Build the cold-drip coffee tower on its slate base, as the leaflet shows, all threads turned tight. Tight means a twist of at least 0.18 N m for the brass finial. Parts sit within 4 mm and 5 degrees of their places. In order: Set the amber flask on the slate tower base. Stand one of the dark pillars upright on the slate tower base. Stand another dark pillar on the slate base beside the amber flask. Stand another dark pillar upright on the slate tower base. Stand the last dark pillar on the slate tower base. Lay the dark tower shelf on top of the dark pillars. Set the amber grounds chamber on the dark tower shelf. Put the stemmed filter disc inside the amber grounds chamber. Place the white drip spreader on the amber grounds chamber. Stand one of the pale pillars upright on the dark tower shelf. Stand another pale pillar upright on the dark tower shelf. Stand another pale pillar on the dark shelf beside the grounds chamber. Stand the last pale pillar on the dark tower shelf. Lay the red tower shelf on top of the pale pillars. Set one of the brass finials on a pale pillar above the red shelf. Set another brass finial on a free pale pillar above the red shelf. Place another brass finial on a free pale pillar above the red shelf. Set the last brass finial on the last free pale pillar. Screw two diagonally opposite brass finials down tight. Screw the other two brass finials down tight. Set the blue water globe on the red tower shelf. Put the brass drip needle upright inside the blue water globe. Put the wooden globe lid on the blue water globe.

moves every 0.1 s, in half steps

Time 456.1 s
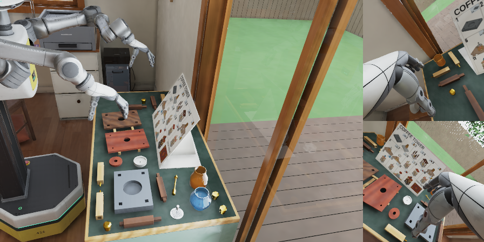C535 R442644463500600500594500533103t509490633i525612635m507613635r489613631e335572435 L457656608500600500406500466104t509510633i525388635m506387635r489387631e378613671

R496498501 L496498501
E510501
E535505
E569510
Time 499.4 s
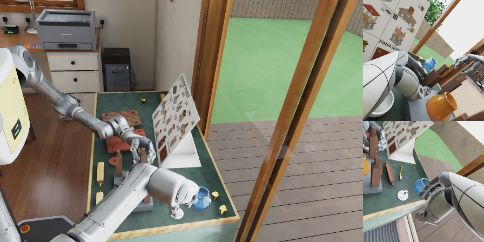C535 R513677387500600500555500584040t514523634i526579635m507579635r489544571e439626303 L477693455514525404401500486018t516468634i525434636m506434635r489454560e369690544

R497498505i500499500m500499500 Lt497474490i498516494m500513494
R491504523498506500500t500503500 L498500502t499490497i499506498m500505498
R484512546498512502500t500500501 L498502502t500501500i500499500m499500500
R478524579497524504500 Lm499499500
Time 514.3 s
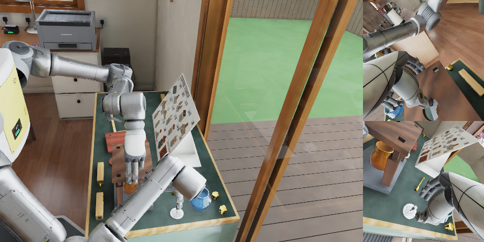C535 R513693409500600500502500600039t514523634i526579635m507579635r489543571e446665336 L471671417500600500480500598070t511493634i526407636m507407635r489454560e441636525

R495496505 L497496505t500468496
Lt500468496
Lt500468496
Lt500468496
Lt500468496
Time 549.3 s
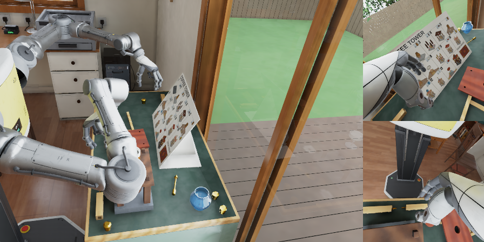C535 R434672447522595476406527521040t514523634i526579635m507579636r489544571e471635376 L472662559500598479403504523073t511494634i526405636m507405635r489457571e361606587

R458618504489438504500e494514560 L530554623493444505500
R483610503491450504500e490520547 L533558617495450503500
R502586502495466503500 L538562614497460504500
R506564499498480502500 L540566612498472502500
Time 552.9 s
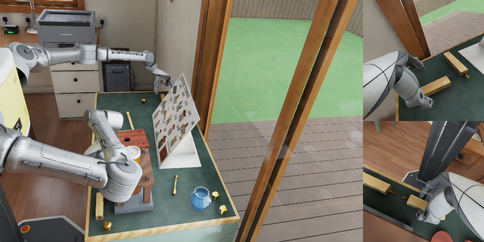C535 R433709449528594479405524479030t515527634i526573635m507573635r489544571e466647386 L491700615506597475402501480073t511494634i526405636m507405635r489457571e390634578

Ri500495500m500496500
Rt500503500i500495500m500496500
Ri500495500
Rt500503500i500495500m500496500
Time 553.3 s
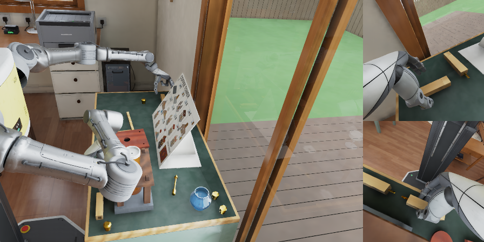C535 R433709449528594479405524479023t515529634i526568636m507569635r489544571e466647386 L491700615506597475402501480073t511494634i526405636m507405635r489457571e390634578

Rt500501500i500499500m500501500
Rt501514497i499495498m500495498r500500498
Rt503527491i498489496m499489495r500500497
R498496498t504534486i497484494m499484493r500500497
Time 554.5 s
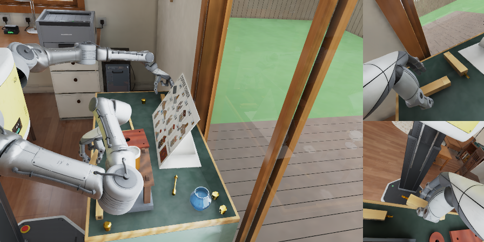C535 R430686444501598482401504516018t516533633i525567635m506568635r489545562e469641371 L491700614506597475402501480073t511494634i526405636m507405635r489457571e390634578

R506438462506564540500t502531487
R510444461504562542500t502531487r500501499
R512450460503562546500t502531487r499501499
R517454459500560547500t502531487
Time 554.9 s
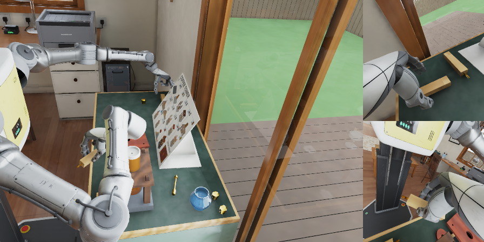C535 R430674437466594492421476556018t516533633i525567635m506568635r489546560e464642347 L490700615506597475402501480073t511494634i526405636m507405635r489457571e390634578

R521460457500560547500t502531487
R523464458498558549500t502531487
R525464456498556551500t502531487
R527466457497554553500t502531487
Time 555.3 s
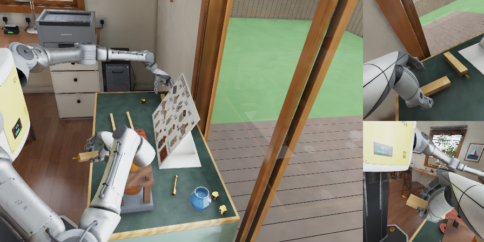C535 R434665429437577511461456581018t516533633i525567635m506568635r488546560e453643325 L490700614506597475402501480073t511494634i526405636m507405635r489457571e390634577

R531470457497554555500t501531487e435500417
R532472455497552556500t501531487e434496423
R534472456498552557500t501531487e426510432
R536474456500550557500t501531487e414538441
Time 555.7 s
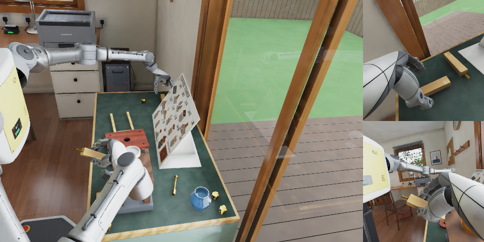C535 R440658422421549537512453587018t516533633i525567635m506568635r488546560e439643309 L490700614506597475402501480073t511494634i526405636m507405635r489457571e390634577

R538474457500548559500t501531487e404556452
R538474457502548560500t501531488e400560461
R539472459504548560500t501531488e400556469
R543470460506546560500t501531487e403554476
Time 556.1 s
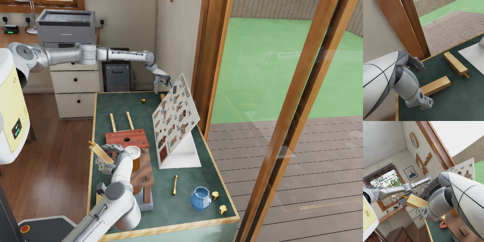C535 R449651415425515564557466575018t516533633i525567635m506568635r488546560e418654299 L490700614506597475402501480073t511494634i526405636m507405635r489457571e390634577

R551470461510546561500t501531487e411552488 L498498498
R554478464512544560500t501531487e417552495
R546512473513540554500t500531487e418560510
R533548480511534547500t500531488e420568522
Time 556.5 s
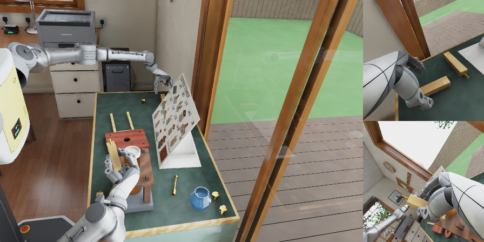C535 R460648410447483583585490552018t516533633i525567635m506568635r488546560e401664298 L491700614506597475402501480073t511494634i526405636m507405635r489457571e390634577

R517558489510526533500t500531488e431566529
R505550495506516520500t500531488e449554528
R500528498502508509500t500531487e474530519
R498512498t500531487
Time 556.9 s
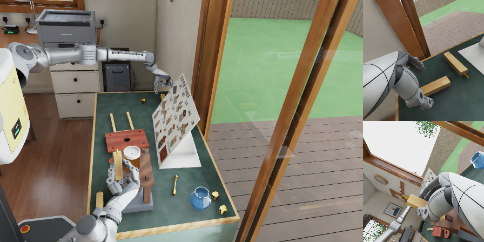C535 R462656409458474587590500543018t516533633i525567635m506568635r488546560e389674303 L490700614506597475402501480073t511494634i526405636m507405635r489457571e390634577

Rt500531487
Rt500531487
Rt500531488 Lt500499500i500501500m500502500
R496502499500504500500t500531488 Lt501495500i500504500m500505500
R496504499500508500500t499531488 Lt501492500i500508500m500508500
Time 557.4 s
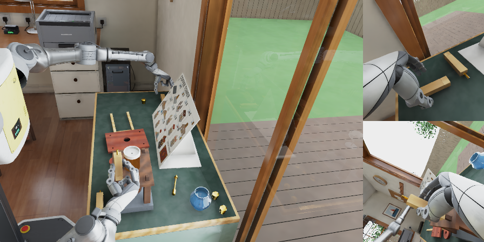C535 R462657409460475588591500542018t516533634i525567635m506568635r488546560e388675303 L491700614506597475402501480067t512491634i526407636m506408635r489457571e390634577

R496504499500510500500t499531487 Lt502490500i500510500m500510500
R496504499500510500500t499531487 Lt502489500i500511500m500511500
R496508499t499531487 Lt501491500i500505500m500505500
R498510498t499531488 Lt500497500i500505500m500504500
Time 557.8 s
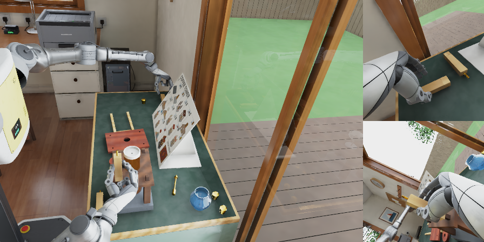C535 R461659410464475590593500537018t516533633i525567635m506568635r488546560e385675303 L490700614506597475402501480045t514479634i526418636m506419635r489457571e390634577

R500510498t499530488 L499498496t500498500
R498510498t499530488 Li499503499m500503499
R498510500t499531488 Lt500491499i499505499m500505499r500500498
R498510498t499531488 Lt500499500i500499500m501500500r500500501
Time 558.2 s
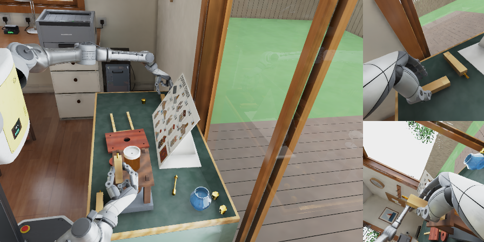C535 R462661410464475590593500537018t516533634i525567635m506568635r488546560e385677304 L491700614506597475402501480036t514475634i525423635m506423635r489457570e390634577

R498510498t498530488 Li500499500r500500501
R498510498t498530487
R498510500t498531487 Lm500499500
Rt498531488
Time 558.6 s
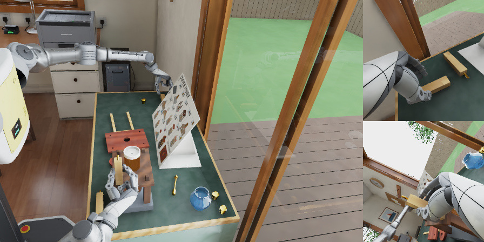C535 R462663410464475590593500537018t516533633i526567635m506568635r488546560e384678305 L490700614506597475402501480040t514477634i525421635m507421635r489457572e390634577

Rt498531488
R498502498t498530488
Rt498530488
Rt498530488
Rt498530488
Rt498530488 L498498500
Rt498530488
Rt497530488
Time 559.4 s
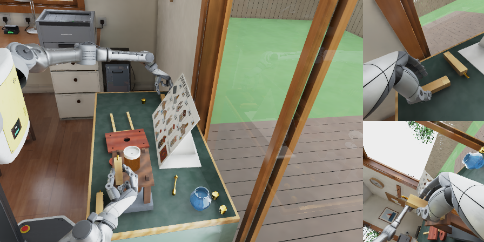C535 R462663410464475590593500537018t516533633i526567635m506568635r488546560e384678305 L491700614506597475402501480040t514477634i525421635m507420635r489457572e390634577

Rt497530488
Rt497530488
R498498498t497530488
Rt497530488
Rt497530488
Rt497530488
Rt498529489i498483494 Li500499500
R498500498t498514496i499492498m500492497 L496508499t501496500i500502500m500504500
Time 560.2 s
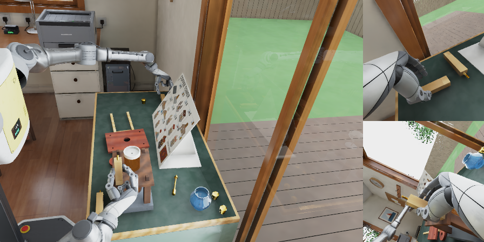C535 R462663410464475590593500537018t516533633i526567635m506568635r488546560e384678305 L491700614506597475402501480041t514477634i525421635m507421635r489457572e390634577

R498502498t500499500i499500500m500499500 L496524499t501495500i500503500m500505500
Ri499501500m500501500 L498536498
L499538496t501496500i500503500m500505500
R498502498t500500499i500501500m500501500 L498530498500498500500t501497500i500503500m500505500
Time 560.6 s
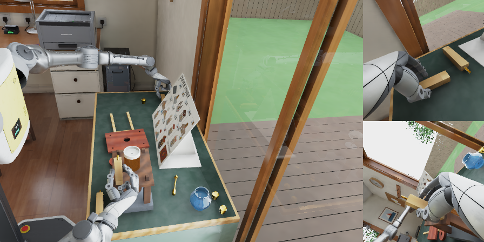C535 R462663409464475590593500537023t515530634i525569636m507570635r488546560e384678305 L490708614506597475402501480030t515472634i525425635m507427635r489457572e393638575

Rt500499500i500501500m500501500 L496518497t501497500i500503500m500505500
R503498484t499496500i500506500m500505500r500499501 L498506500t501497500i500503500m500505500
R514496462t499492500i500509499m500508499r500498505 Lt501497500i500503500m500505500
R533496448488496489500m500507500r501499506 L498498498t500499500i500503500m500505500
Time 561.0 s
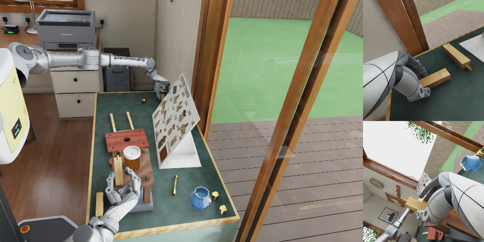C535 R464663405464476590593500537035t514525633i525576635m507576635r488545563e383678305 L490710615506596475402501479023t515470634i525429635m507432636r489457572e394639574

R552500447470492475500t499496500i500504500r501499506 Lt500501500i500503501m500499500
R564504456456486464500r500499506 Li500503501
R568506469447484458500t500500501r500499505e602428472 Li500504500
R563504480444484454500e601422478 L498490498i500506500
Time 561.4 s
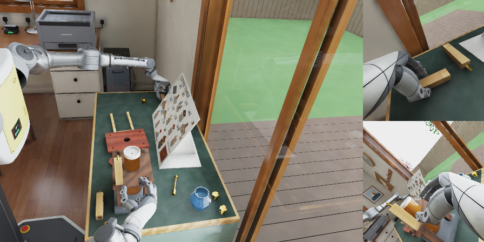C535 R477666397454516587587490548040t514522634i525579636m507578635r489544570e398667299 L490710614506597475402501479023t515471634i525432636m507431635r489457572e394639574

R558504485442484453500e593422485 L496476497t500498500i500502500m499501500
R553504489444484454500e586424491 L495452495501506496500t501484496i499507497m499507497r500500498
R551504490444484454500e580428498 L491428492502512488500t503471490i498512495m499513494r500500497
R551504492442484453500 L490402480504520480500t504465485i497517493m499516492r500500497
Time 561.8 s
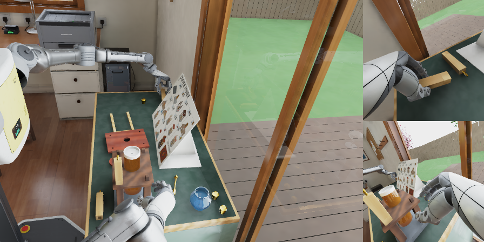C535 R489670394457562566576485564039t514522634i525578636m507578635r489544571e416651297 L490699613510597476401506485019t516468634i525434635m507433635r489457569e389636577

R549506492442484453500 L485382464506528473500t504467486m499516493r500500497
R549508492443484451500 L479374443505534464500t503467487r500500497e419460534
R551510492445484452500 L475380423506540460500t503468487i498518493r500500497e419470526
R555512493446484454500 L471394404507544458500t503468487r500499497e423486517
